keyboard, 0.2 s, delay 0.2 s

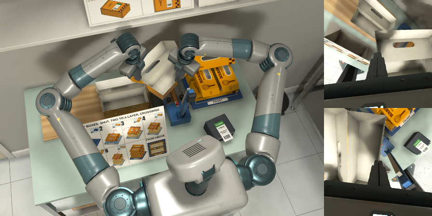R 114 1197 796, -8 99 7, 78 10 -62, 1. L -65 1163 779, 10 99 13, 51 -16 84, 0. Base. Camera 1578, 3 88 48, 100 -3 0

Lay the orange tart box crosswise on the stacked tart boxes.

R> x1 L> z22
